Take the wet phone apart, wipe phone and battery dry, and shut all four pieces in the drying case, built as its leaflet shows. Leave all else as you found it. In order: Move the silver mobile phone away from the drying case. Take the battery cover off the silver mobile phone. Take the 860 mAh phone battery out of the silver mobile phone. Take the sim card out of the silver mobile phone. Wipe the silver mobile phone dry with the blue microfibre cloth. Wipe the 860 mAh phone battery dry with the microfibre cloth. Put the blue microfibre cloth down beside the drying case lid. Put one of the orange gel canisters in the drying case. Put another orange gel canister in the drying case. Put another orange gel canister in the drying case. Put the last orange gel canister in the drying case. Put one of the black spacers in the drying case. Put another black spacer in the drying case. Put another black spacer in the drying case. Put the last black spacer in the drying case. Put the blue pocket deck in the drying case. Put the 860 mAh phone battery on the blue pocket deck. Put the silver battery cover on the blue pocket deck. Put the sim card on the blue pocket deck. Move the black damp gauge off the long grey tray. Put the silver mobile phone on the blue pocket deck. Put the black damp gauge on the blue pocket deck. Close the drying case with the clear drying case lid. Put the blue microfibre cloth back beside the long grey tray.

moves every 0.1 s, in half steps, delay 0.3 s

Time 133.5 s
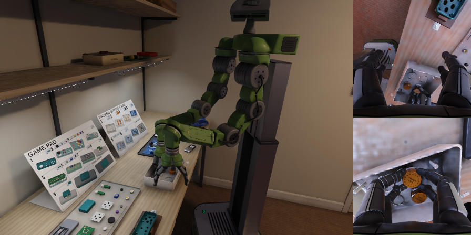C521 R483679509500600500555500584019t519482645i518517646m482517646r482482646e540603560 L497656451499600501400500493125t518571647i518430647m482430647r482571647e566611483

Ri503483494m503484494r503517494
Ri503483494m503484494r503517494
Ri503483494m503484494r503517494
R501498503i503483493m503484493r503517493
Ri503483493m503484494r503517493
Ri503483493m503484494r503517493
Ri503483493m503484493r503517493
Rt499507498i502490497m502490497r502510497
Rt500501500i500498500m500498500r500502500
Rt500499500i500501500m500501500r500499500
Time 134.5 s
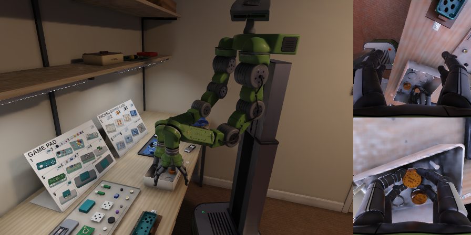C521 R483679509500600500555500584020t519481646i518517646m482517646r482481646e540603560 L498656451499600501400499493125t518571647i518430647m482430647r482571647e566611483

Rt500499500i500501500m500501500r500499500
Rt500498499i500502499m500502499r500498499
Rt500498500i500503500m500503500r500498500
Rt500493500i500509500m500509500r500493500
Rt500492501i500509501m500510501r500492501
Rt500495501r500491501
Ri500503500m500503500r500496500
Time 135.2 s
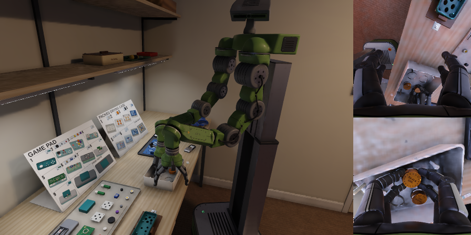C521 R483679509500600500555500584028t519477646i518522646m482521646r482478646e540603560 L497656451499600501400500493125t518571647i518430647m482430647r482571647e566611483

R502490501r500499500
R502466501r500501500
R501440503
R501418509
R500418530500504500500
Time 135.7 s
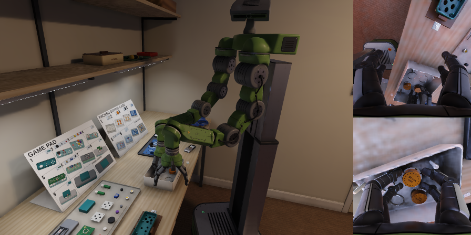C521 R483676509500600500555500584040t519472647i518528646m482528646r482471646e541603560 L497656451499600501400500493125t518571647i518430647m482430647r482571647e566611483

R499446568501512498500
R499478604501520498500
R496496622501524498500
R496504624501526498500
R495506626501526498500
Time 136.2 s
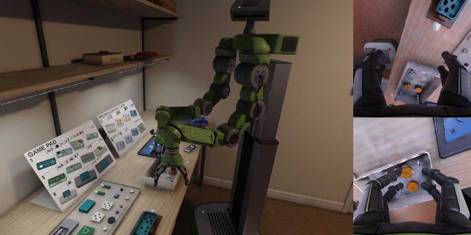C521 R483661521499600499561501579040t519472647i518528646m482528646r482472646e545603568 L498656451499600501400500493125t518571647i518430647m482430647r482571647e566611483

R496508624503524499500
R496508624503524499500
R498508625503524499500
R498506625502524501500
R498506625502524501500
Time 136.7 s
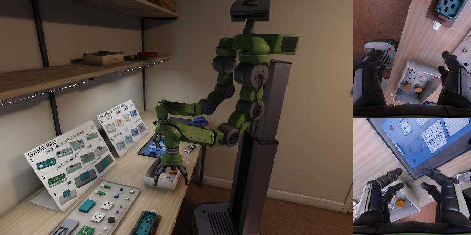C521 R481662553500600499577501564040t519472647i518528646m482528646r482472646e553607582 L498656451499600501400500493125t518571647i518430647m482430647r482571647e566611483

R498508625503526499500
R502508624503530499500
R511508623502534501500
R518508621502538501500
R525506620503544499500
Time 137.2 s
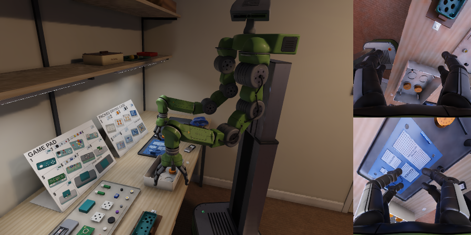C521 R480664586500600499590500544040t519472647i518528646m482528646r482472646e557608590 L498656451499600501400499493125t518571647i518430647m482430647r482571647e566611483

R533506620501548498500
R540508619500552500500
R539510610502550501500
R533512591503544499500
R523516566503532499500
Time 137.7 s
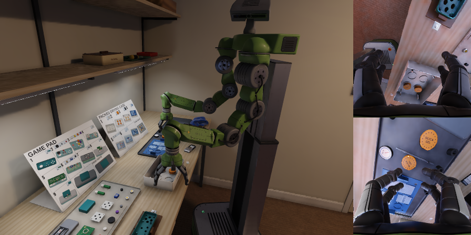C521 R487666617500600498600500505040t519472647i518528646m482528646r482472646e561609596 L498656451499600501400499493125t518571647i518430647m482430647r482571647e566611483

R515520535503516499500
R506518513
hold
R503502499
hold
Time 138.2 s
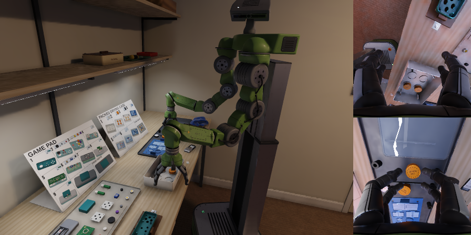C521 R491670631500600499598500482040t519472647i518528646m482528646r482472646e561610598 L497656451499600501400500493125t518571647i518430647m482430647r482571647e566611483

hold
hold
hold
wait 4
R503500499
hold
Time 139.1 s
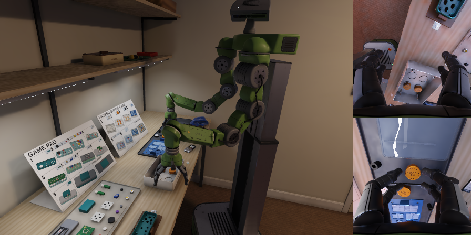C521 R492671631500600500598500482040t519472647i518528646m482528646r482472646e561611598 L497656451499600501400500493125t518571647i518430647m482430647r482571647e566611483

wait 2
R503516499t500498500i500501500m500502500r500499500
R505532498500502500500
R505536498
R503528499
R502520501
R500512500
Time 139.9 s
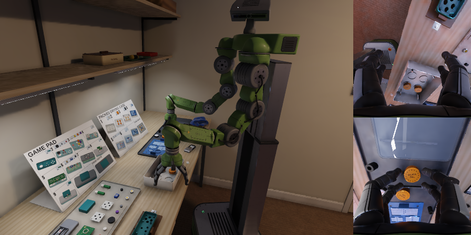C521 R492676631500600500598500481043t519470647i518529646m482530646r482471646e562612598 L497656451499600501400500493125t518571647i518430647m482430647r482571647e566611483

R503506499
hold
hold
hold
Rt500506500i500495500m500495500r500505500
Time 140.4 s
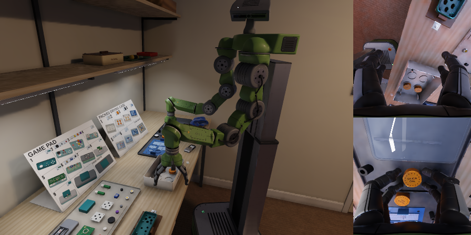C521 R492679631500600500598500481043t519470647i518529646m482530646r482471646e562613598 L497656451499600501400500493125t518571647i518430647m482430647r482571647e566611483

Rt500512500i500489500m500489500r500511500
Rt500513500i500488500m500489500r500512500
Rt500508500i500489500m500489500r500511500
Rt500506500i500495500m500495500r500505500
Rt500504498i500495498m500495498r500505498
Rt500509496i500488495m500488495r500512495
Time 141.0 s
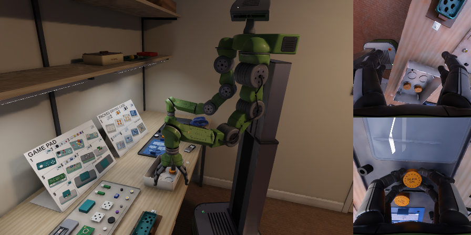C521 R492679631500600500598500481022t519482647i518519647m482520647r482480647e562613598 L497656451499600501400500493125t518571647i518430647m482430647r482571647e566611483

Rt499514493i500480491m500481491r500519491
Rm500481492r500519492
Rm500482493
hold
hold
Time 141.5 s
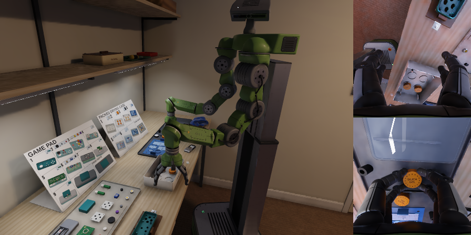C521 R492679631500600500598500481017t519484646i518517646m482518645r482483645e562613598 L497656451499600501400500493125t518571647i518430647m482430647r482571647e566611483

R496470488500498500500
R489446471500492500500
R478452437500472500500
R467472407500450500500
R462484388500440500500
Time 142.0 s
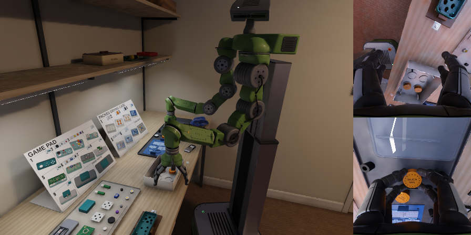C521 R491674628500600500599500484017t519484646i518517646m482518646r482483646e562612597 L497656451500600500400500493125t518571647i518430647m482430647r482571647e566611483

R461486379498442499500
R467488373497450501500
R474488372497456501500
R485486369497464501500
R492486369497470501500
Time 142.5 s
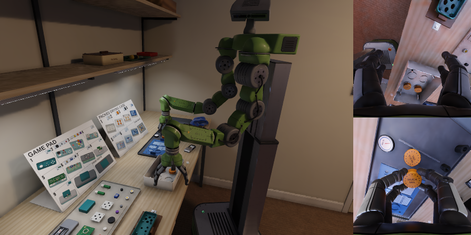C521 R481669599500600501595500530017t519484646i518517646m482518646r482483646e558610593 L497656451500600500400500493125t518571647i518430647m482430647r482571647e566611483

R496486369498476499500
R500488370498478499500
R500486370497480501500
R501488368497478501500
R499486368498478499500
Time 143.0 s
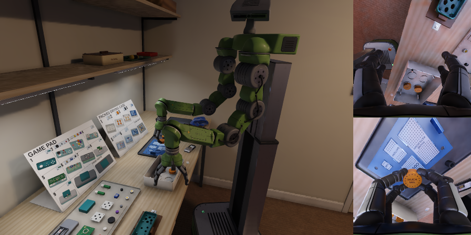C521 R479666565500600501584499555017t519484646i518517646m482518646r482483646e553608585 L498656451499600500400500493125t518571647i518430647m482430647r482571647e566611483

R501486368498480499500
R500486370497480501500
R500486370497480501500
R500486370497480501500
R500486370497478501500
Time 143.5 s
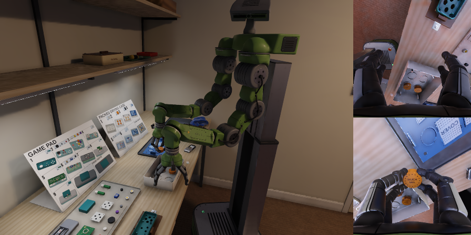C521 R479663530500600501572499570017t519484646i518517646m482518646r482483646e544604571 L497656451499600500400500493125t518571647i518430647m482430647r482571647e566611483

R499492372496478499500
R500500383496480499500
R501522422497488501500
R502540460
R502540490
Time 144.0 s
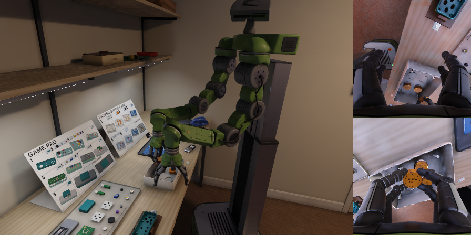C521 R479661496501600501557499582017t519484646i518517646m482518646r482483646e533592550 L497656451499600501400499493125t518571647i518430647m482430647r482571647e566611483

R500526500
R499512504497500501500
hold
hold
hold
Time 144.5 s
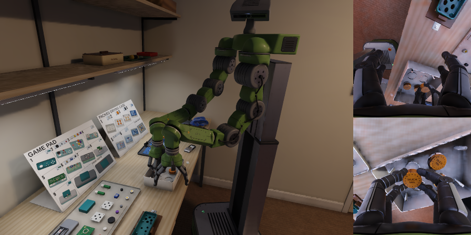C521 R479669491500600500555500584017t519484646i518517646m482518646r482483646e531590545 L498656451499600501400499493125t518571647i518430647m482430647r482571647e566611484

hold
R502498505
R502498507
hold
hold
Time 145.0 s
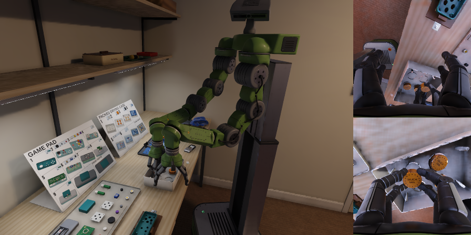C521 R478669491500600500555500584017t519484646i518517646m482518646r482483646e531590545 L498656451499600501400500493125t518571647i518430647m482430647r482571647e566611483

hold
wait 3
R501512503
R501528503
R501538503
R501538503499498502500
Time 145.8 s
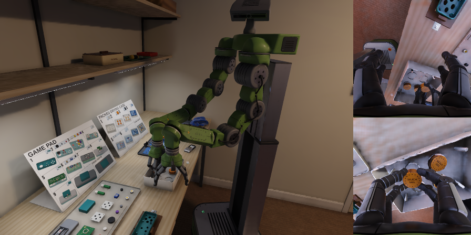C521 R478669491500600500555500584017t519484646i518517646m482518646r482483646e531590545 L498656451499600501400500493125t518571647i518430647m482430647r482571647e566611483

R501528503
R501518503
R501508503
R503506503
hold
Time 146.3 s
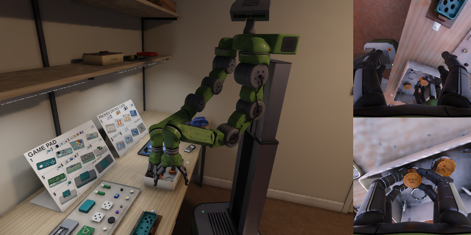C521 R478678491500600500554500584017t519484646i518517646m482518646r482483646e529588543 L497656451499600501400500493125t518571647i518430647m482430647r482571647e566611483

hold
R501498503
hold
hold
hold
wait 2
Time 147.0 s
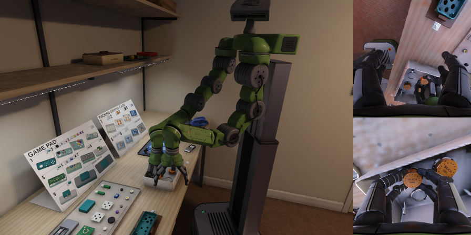C521 R478679491500600500554500584017t519484646i518517646m482518646r482483646e528588543 L498656451499600501400499493125t518571647i518430647m482430647r482571647e566611483

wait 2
Rt499511496i500483494r500516494
Rt500505498i500492497m500491497r500508497
Rt500499500i500499500m500500501r500500501
Ri500501500m500501500r500499500
Rt500499500i500501500m500502500r500499500
Rt500498500i500502500m500502500r500498500
Rt500497500i500503500m500503500r500497500
Rt499490500i500509500m500509500r500490500
Ri500510500m500511500r500489500
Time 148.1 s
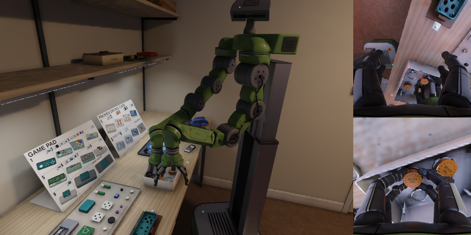C521 R478679491500600500554500584022t519482646i518520646m482521646r482481646e528588543 L498656451499600501400500493125t518571647i518430647m482430647r482571647e566611483

Ri500509500m500511500r500492500
Ri500502500m500503500r500498500
R503480503m500498500
R503454503
R505428510r500501501
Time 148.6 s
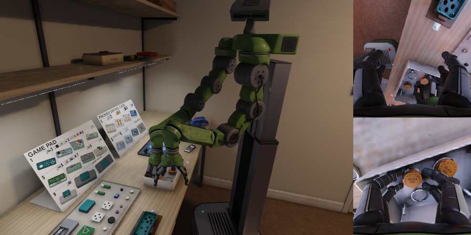C521 R478679491500600500554500584042t518472646i518530646m482532646r482471646e528588543 L497656451499600501400500493125t518571647i518430647m482430647r482571647e566611483

R505412521
R504426553501506498500
R504456591501512498500m500499501
R506484619501516498500
R504496629503516499500
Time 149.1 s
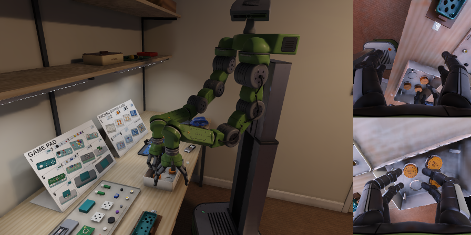C521 R478662496499600499555501583041t518472646i518528646m482529646r482472647e534594550 L498656451499600501400500493125t518571647i518430647m482430647r482571647e566611483

R506500630503516499500
R506500630503516499500
R506500630501516498500
R504502629503516499500
R504502631503516499500
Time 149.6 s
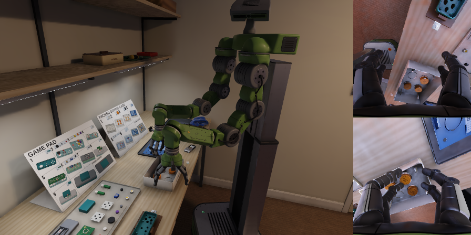C521 R479660528499600499567501575041t518472646i518528646m482528647r482472647e544604571 L497656451500600501400500493125t518571647i518430647m482430647r482571647e566611483

R504500631503516499500
R504500631503516499500
R506502630503516499500
R506502630503514499500
R504500629503514499500
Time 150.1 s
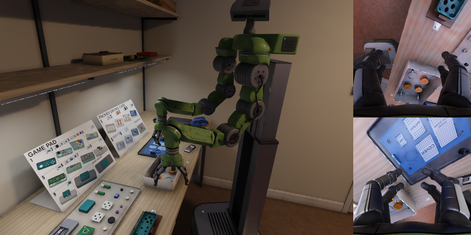C521 R480660562499600499577501564041t518472646i518528646m482528647r482472647e553607584 L498656451499600501400500493125t518571647i518430647m482430647r482571647e566611483

R504498629502516501500
R506500630502516501500
R505504627503516499500
R504510625503516499500
R503524597502512501500
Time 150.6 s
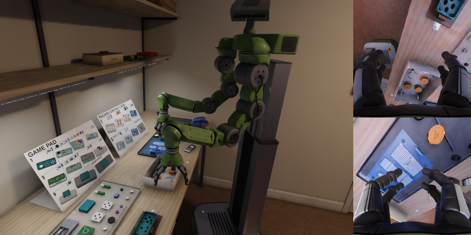C521 R481660595499600499585501553041t518472646i518528646m482528647r482472647e558607592 L498656451499600501400499493125t518571647i518430647m482430647r482571647e566611483

R504540559502506501500
R503544527
R503534510
R502518501
hold
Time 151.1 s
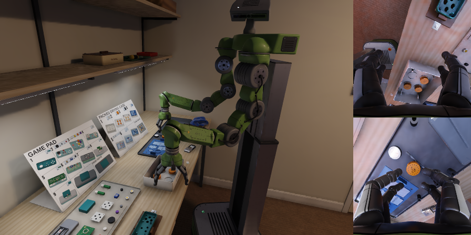C521 R481668616500600500589500546041t518472646i518528646m482528647r482472647e556609596 L497656451499600501400499493125t518571647i518430647m482430647r482571647e566611483

R502500501
hold
hold
hold
hold
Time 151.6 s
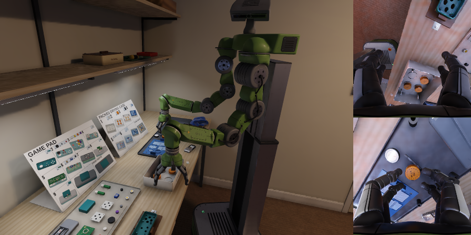C521 R481670616500600500589500546041t518472646i518528646m482528647r482472647e556609596 L498656451499600501400500493125t518571647i518430647m482430647r482571647e566611483

R501500498
hold
R503498499
hold
hold
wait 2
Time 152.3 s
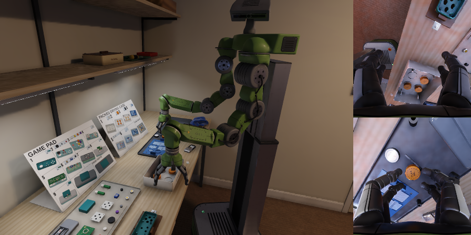C521 R481670616500600500589500546041t518472646i518528646m482528647r482472647e556609596 L498656451499600501400500493125t518571647i518430647m482430647r482571647e566611483

hold
R503518499498502499500t500498501i500501501m500502500r500498500
R504534499
R504536499t500499500i500501500
R503530499
R503522499
R502512501
R502506501500500500500
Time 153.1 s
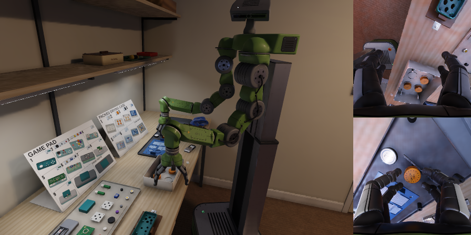C521 R481677615500600499589500545043t518471647i518529647m482529647r482471647e556611596 L497656451499600501400500493125t518571647i518430647m482430647r482571647e566611483

hold
hold
hold
Rt500505500i500495500m500494499r500506499
Rt500511500i500489500m500488499r500512499
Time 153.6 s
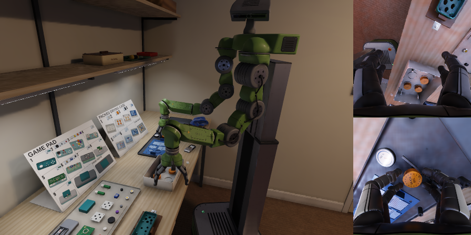C521 R481679615500600499589500545043t518471646i518530646m482530647r482470647e556611596 L497656451499600501400500493125t518571647i518430647m482430647r482571647e566611483

Rt500511500i500489500m500488500r500513500
Rt500511500i500488500m500489500r500511500
Rt500502499i500494498m500496499r500503499
Rt500506497i500486495m500489495r500509495
Rt500511494i500479491m500482491r500517492
Rt500512495
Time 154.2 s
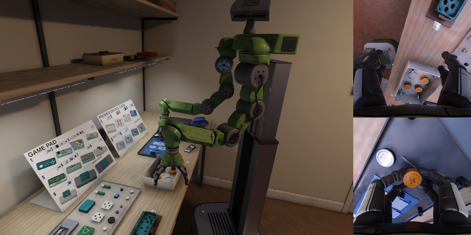C521 R481679616500600500589500545026t518481647i518523648m482520647r482481647e556611596 L498656451499600501400499493125t518571647i518430647m482430647r482571647e566611483

Ri500479492m500484494
hold
Rt499510496
hold
hold
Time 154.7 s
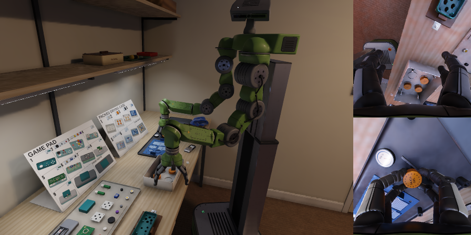C521 R482679616500600500589500545024t519483645i518522647m482518645r482483645e556611596 L498656451499600501400499493125t518571647i518430647m482430647r482571647e566611483

R502470488
R503442474
R506438436500494500500i500484493m500483493
R513458398500486500500
R513474375500484500500
R513484369500484500500i500485495m500484494
R514488367498484499500
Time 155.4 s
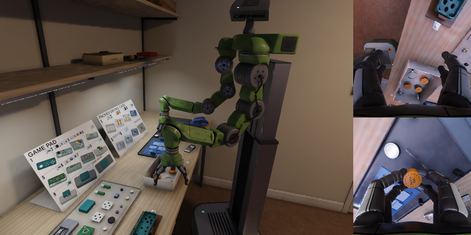C521 R482670606500600500588500548020t519482645i518518645m482518645r482483645e559610593 L497656451500600500400500493125t518571647i518430647m482430647r482571647e566611483

R513490369498484499500
R513488369498486499500
R516488368498486499500
R516488368498484499500
R514488367498484499500
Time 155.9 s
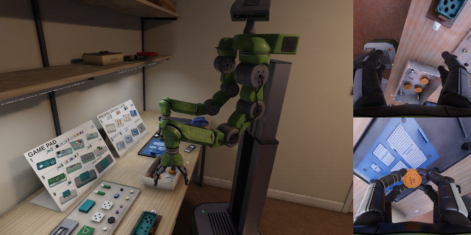C521 R485666572500600501580500560020t519482645i518518645m482517645r482483645e560610587 L497656451500600501400500493125t518571647i518430647m482430647r482571647e566611483

R514486367498484499500
R514486367496484499500
R513488369496484501500
R513488369497486501500
R516486368497486501500
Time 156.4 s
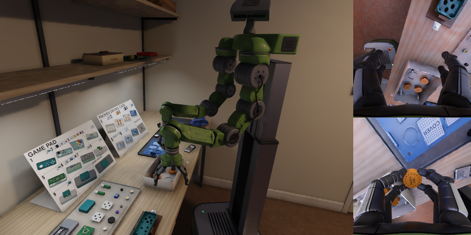C521 R489663537500600501570499571020t519482645i518518645m482517645r482483645e553607576 L498656451499600500400500493125t518571647i518430647m482430647r482571647e566611483

R516486368498484499500
R514492373498484499500
R513502381497484501500
R509522416
R506540453496496501500
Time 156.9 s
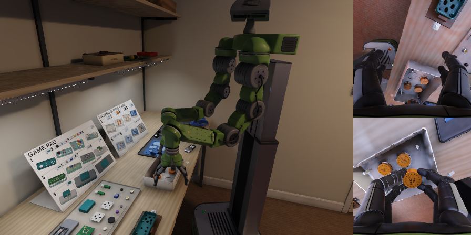C521 R492661503501600501560498580020t519482645i518518645m482517645r482483645e544600556 L498656451499600500400499493125t518571647i518430647m482430647r482571647e566611483

R504540482
R501526496
R502512501
Rt499508497i501489496m501487495r501512496
Rt499506498i501492498m501490496r501509497
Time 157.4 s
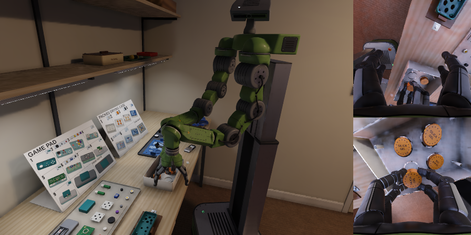C521 R494668487501600501555499584020t519482645i518518645m482517645r482483645e541596547 L497656451499600501400499493125t518571647i518430647m482430647r482571647e566611483

Ri501492498r501509497
R501498503i501492498m501489496r501509497
Ri501491497m501489496r501509497
hold
hold
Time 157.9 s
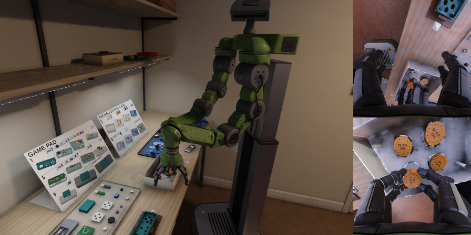C521 R494669486501600500555500584021t519482646i518519646m482518645r482483645e541597547 L498656451499600501400500493125t518571647i518430647m482430647r482571647e566611483

hold
hold
R501498503
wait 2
R501512504
R501528504
R499538504501498503500
R499538502t500508497i501490497m501488495r501510497
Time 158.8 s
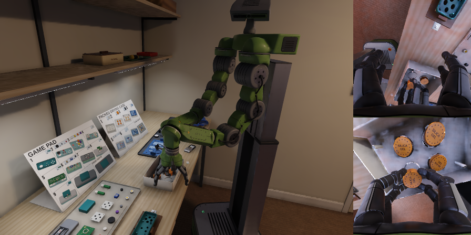C521 R494670487501600500555500584021t519482646i518519646m482518645r482483645e541597547 L498656451499600501400500493125t518571647i518430647m482430647r482571647e566611483

R501528503t500509497i501488496m501486495r501512496
R501516503t500510496i501486495m501484494r501514495
R501508503t499509497i501489497m501486495r501512496
Rt499507497i501491497m501488495r501510496
Ri501491497m501488496r501510497
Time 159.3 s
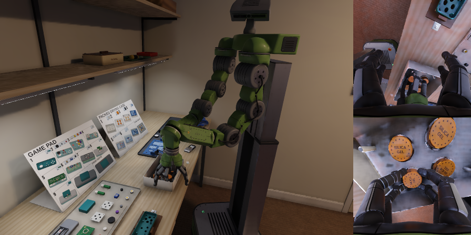C521 R493679487500600500554500584020t519482645i518519645m482518645r482483645e540597546 L497656451499600501400500493125t518571647i518430647m482430647r482571647e566611483

R501502503t499509497i501489496m501486495r501512496
Rt499511496i501487496m501484494r501514495
Ri501486495m501483493r501515494
R501498503i501486495m501483493r501515494
Ri501486495m501483493r501515494
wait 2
Rt499509496i501488496m501486494r501513495
